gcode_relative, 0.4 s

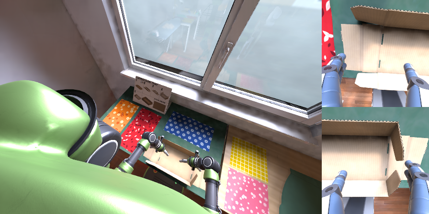R 279 -123 99, 0 -2 -100, 12 -99 2, 126, tips 0 -75 145, 12 74 147, -12 75 146. L 268 135 95, 1 0 -100, 0 -100 0, 126, tips 0 75 146, 12 -74 147, -12 -74 147. Base. Camera 94 32 1010, 50 25 -83, 45 -89 0

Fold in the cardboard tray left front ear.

T1 G91 G1 X-2.4 Y4.6 Z0.9 A0.3 B0.0 C-3.5 S126.1
T2 G91 G1 X-1.2 Y15.5 Z1.8 A0.0 B0.0 C0.0 S125.8
